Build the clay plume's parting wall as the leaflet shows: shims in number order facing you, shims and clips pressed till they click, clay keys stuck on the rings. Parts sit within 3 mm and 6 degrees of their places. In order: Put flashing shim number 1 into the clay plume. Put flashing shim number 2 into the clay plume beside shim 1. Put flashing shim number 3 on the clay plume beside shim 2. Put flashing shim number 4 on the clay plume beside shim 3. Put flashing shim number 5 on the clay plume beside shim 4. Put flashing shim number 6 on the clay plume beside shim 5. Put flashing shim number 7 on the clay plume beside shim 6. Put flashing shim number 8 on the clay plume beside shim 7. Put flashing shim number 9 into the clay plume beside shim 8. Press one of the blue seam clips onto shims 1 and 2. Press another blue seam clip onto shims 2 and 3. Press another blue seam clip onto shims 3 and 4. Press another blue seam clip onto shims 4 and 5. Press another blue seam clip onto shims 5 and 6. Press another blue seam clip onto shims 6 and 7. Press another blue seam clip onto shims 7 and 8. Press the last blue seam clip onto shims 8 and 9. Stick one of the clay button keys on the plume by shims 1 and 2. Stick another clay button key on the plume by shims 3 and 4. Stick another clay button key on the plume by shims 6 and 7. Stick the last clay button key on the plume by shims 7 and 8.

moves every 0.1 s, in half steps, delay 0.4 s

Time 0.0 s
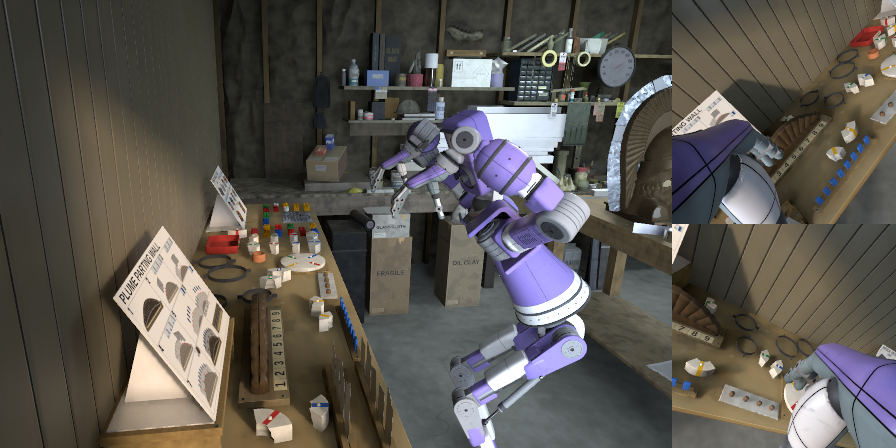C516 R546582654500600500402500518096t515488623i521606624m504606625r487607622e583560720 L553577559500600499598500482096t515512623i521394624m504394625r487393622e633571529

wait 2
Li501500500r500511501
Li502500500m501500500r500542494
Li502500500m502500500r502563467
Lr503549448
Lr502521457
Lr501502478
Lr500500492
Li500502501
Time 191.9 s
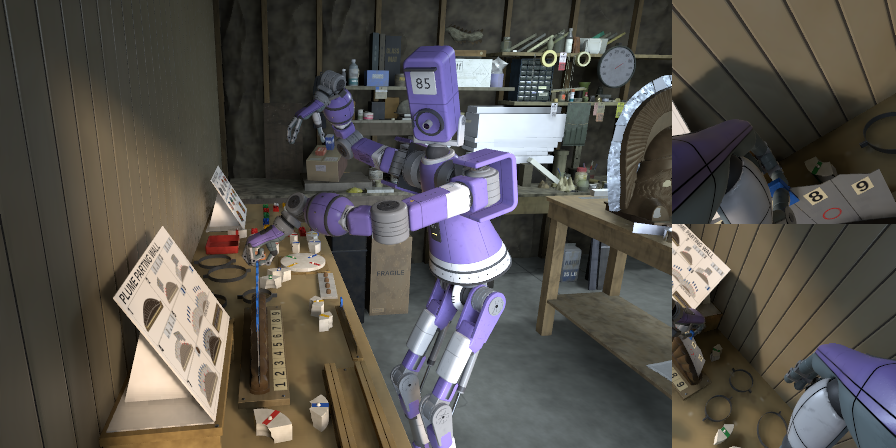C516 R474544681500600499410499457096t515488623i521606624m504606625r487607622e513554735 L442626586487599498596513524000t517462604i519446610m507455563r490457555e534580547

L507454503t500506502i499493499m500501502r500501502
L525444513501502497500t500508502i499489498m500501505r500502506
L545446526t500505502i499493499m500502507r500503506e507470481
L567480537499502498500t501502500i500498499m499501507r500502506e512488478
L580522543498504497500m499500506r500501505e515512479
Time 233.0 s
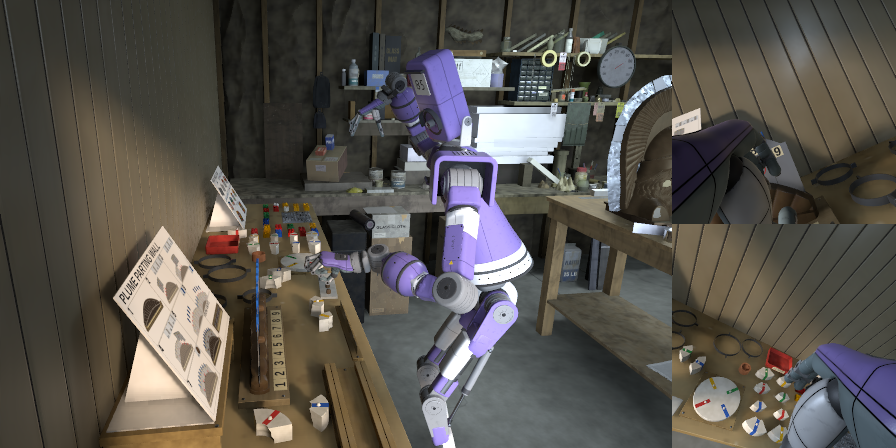C516 R530544739499600500400499510096t515488623i521606624m504606625r487607622e590555765 L482643612436575517577563510022t516479607i517427608m507457574r490460566e577627545

L510500556476526489500e445488514
L509502554475526490500e445490521
L507502555476526489500
L508502557476528489500
L508502557476526489500
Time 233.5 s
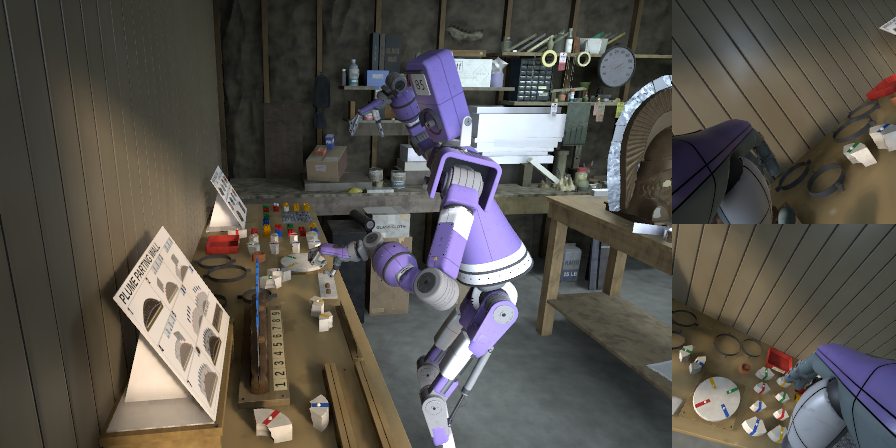C516 R530544739499600500400499510096t515488623i521606624m504606625r487607622e590555765 L485644627448584513581553477022t516479607i517427608m507457574r490460566e564625548

L507508555476526489500
L506514553477526491500
L506518553476526489500
L505526549476526489500
L505534544477524491500
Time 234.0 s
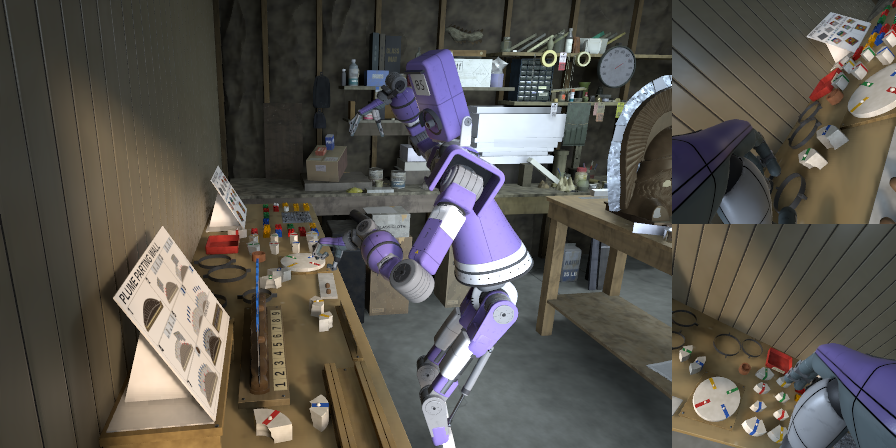C516 R530544739499600500400499510096t515488623i521606624m504606625r487607622e590555765 L488645642458591503576537446022t516479607i517427608m507457574r490460566e549623556

L503542538478522493500
L500550533481520493500e478492536
L497562525490512495500e493502526
L496568517e510516520
L497558509e515518512
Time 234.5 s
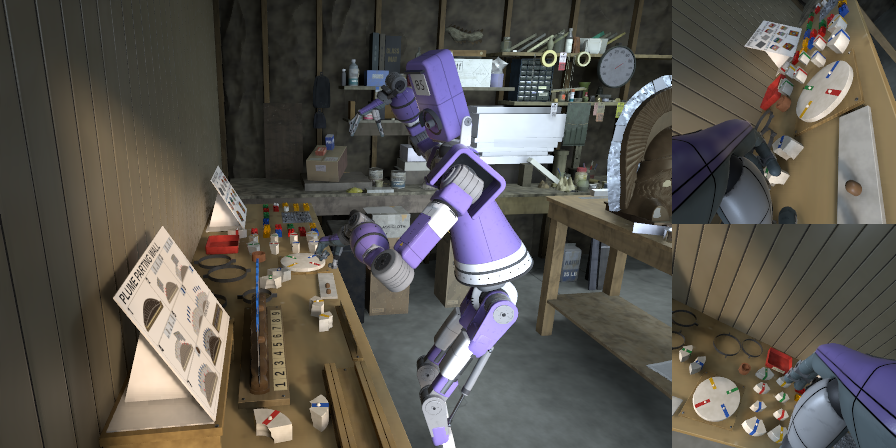C516 R530544739499600500400499510096t515488623i521606624m504606625r487607622e590555765 L490652655466594491562515423022t516479607i517427608m507457574r490460566e538621569

L498540504e510512505
L499522498
hold
hold
hold
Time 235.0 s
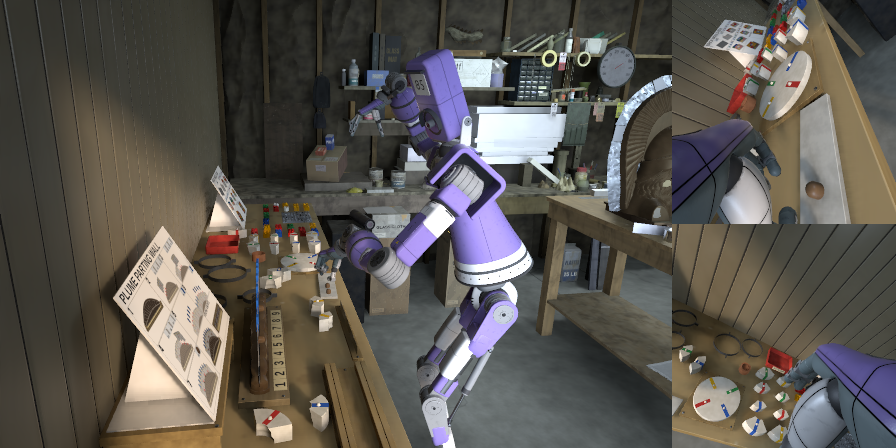C516 R530544739499600500400499510096t515488623i521606624m504606625r487607622e590555765 L489668662469594485555505417022t516479607i517427608m507457574r490460566e537622576

L505508508t500498500i500503500
L510516512503500501500t501496500i501505500
L508520509i501505500
L505520504t501497500i501505500
L501516502t500498500i500505500
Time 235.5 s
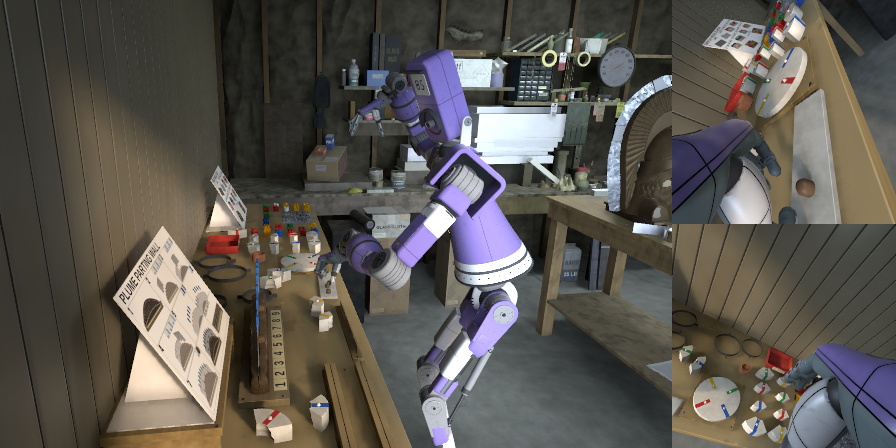C516 R530544739499600500400499510096t515488623i521606624m504606625r487607622e590555765 L489671662468594485555506417022t516479607i517427608m507457574r490460566e538623576

L500510500t500498500i500505500
L500504500t500497500i500505500
Lt501496500i501505500
Lt500496500i500505500
Lt500496500i500505500
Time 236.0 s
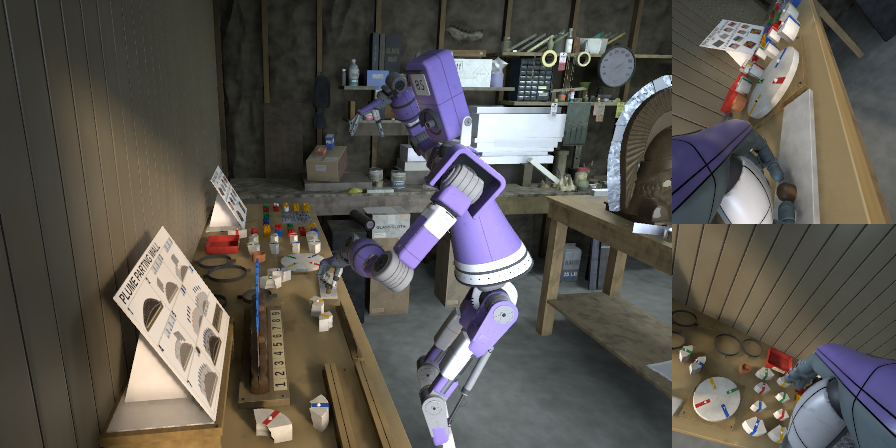C516 R530544739499600500400499510096t515488623i521606624m504606625r487607622e590555765 L491675664468594487555507417013t517474607i518436608m507457574r490460566e540625578

Lt500500499i500501499
Lt501498498i501503498m500500499r500500498
Lt501496497i501505497m500500497r500500497
hold
Lt500495498i501506497m500500497r500500497
L500498500m500500497r500500497
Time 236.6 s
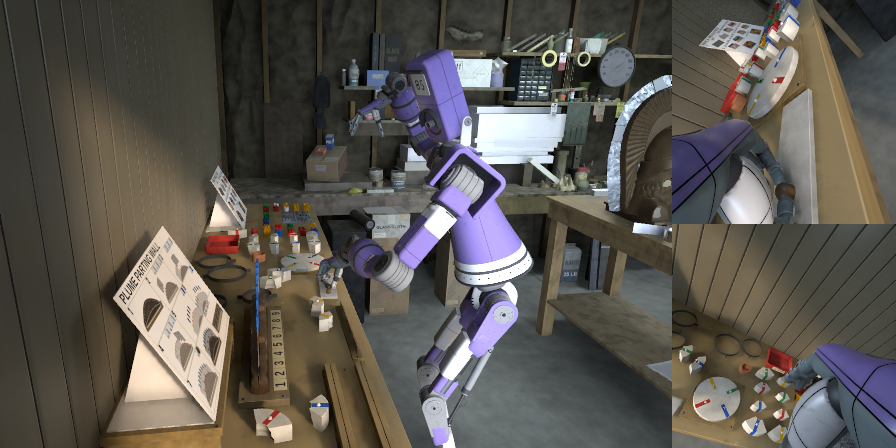C516 R530544739499600500400499510096t515488623i521606624m504606625r487607622e590555765 L491676664468594487555507417006t517470607i518441608m507457574r490460566e540625578

L500486500m500500497
L500472500500498500500t499496498i501507497m500500497r500499497
L501458497508492505500
L501450494514484507500m500500497r500499497
L501448490519480511500
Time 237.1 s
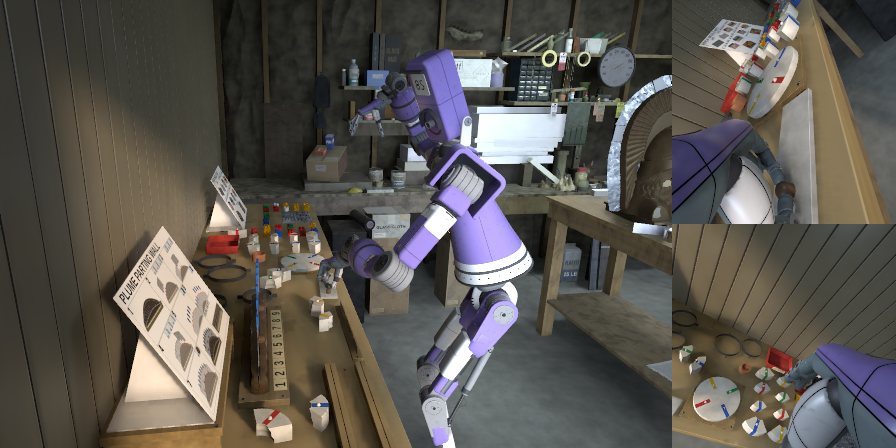C516 R530544739499600500400499510096t515488623i521606624m504606625r487607622e590555765 L491676664468594487555507417005t518468607i518441608m507457570r490460562e540625578

L497448488520478513500m500500497r500499498e520510483
L497452481521476515500e523510480
L495452474521474515500
L494458468521476515500m500499499r500499499
L493464464521476515500
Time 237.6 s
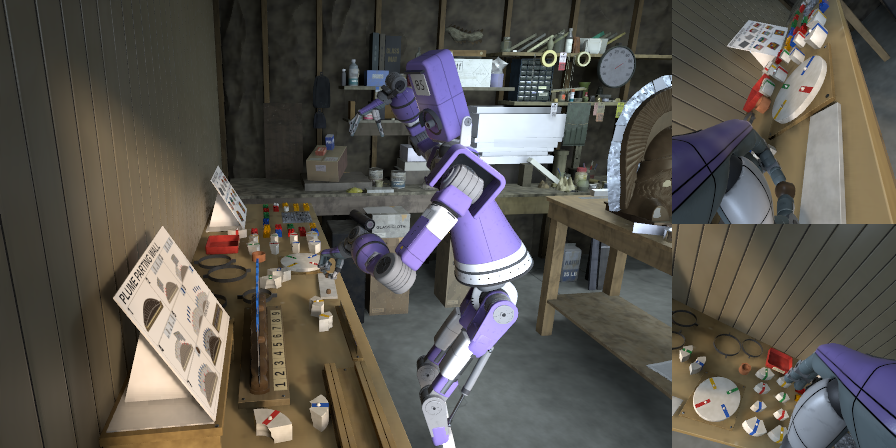C516 R530544739499600499400499510096t515488623i521606624m504606625r487607622e590555765 L491664662464593492562517424004t518468607i518441608m507457565r490458557e542626575

L493470459523476514500
L491474453523476514500
L490478452521476515500
L490484452521476515500e537508476
L489490450521476515500
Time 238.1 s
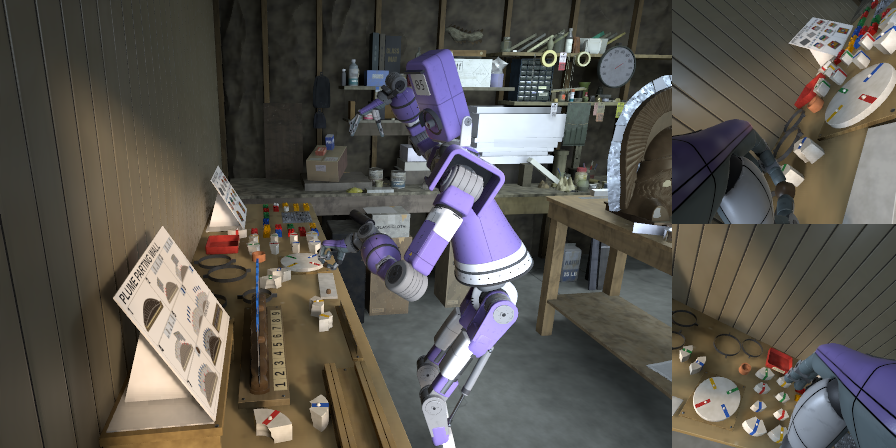C516 R530544739499600499400499510096t515488623i521606624m504606625r487607622e590555765 L489651655453588502574540446005t518468607i518441608m507456563r490457556e550630569

L487492447521474515500
L490494447523474514500
L491496449523476514500
L488496448521476515500e532504491
L488496448521474515500e527504494
